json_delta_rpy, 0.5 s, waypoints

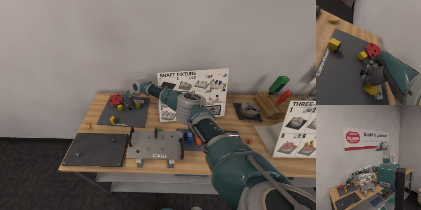R 731 -48 44, 0 0 -100, 76 65 0, 13, tips 15 27 125, 15 67 125, 6 43 74, -10 40 66, -21 39 60. Base. Head -20 47. Camera 130 -30 665, 64 -23 -73, -34 -94 0

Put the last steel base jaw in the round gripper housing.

{"arm": {"position": {"x": 0.0, "y": 0.1, "z": -0.3}, "grip": 0.04, "thumb": {"thumb_x": 0.1, "thumb_y": 7.8, "thumb_z": 0.0}, "index": {"index_x": 0.1, "index_y": -5.4, "index_z": 0.1}, "middle": {"middle_x": -0.1, "middle_y": 0.1, "middle_z": 0.2}, "ring": {"ring_x": 0.0, "ring_y": 0.1, "ring_z": -0.1}, "little": {"little_x": -0.3, "little_y": -0.2, "little_z": -0.6}}}
